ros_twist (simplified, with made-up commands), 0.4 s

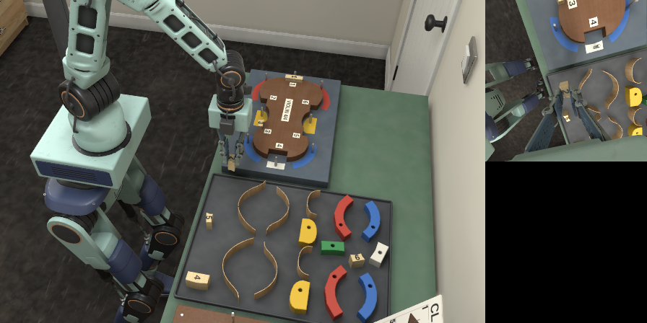R 363 35 133, 1 -2 -100, 100 1 1, 17. Base. Camera 578 -859 1150, -14 65 -75, 98 20 0

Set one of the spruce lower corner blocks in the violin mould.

twist: {linear: {x: 0.025, y: 0.290, z: 0.001}, angular: {x: 0.00, y: 0.00, z: 0.00}}
gripper: {position: 0.008}
cmd_vel: {linear: {x: 0.000, y: 0.000}, angular: {z: 0.000}}
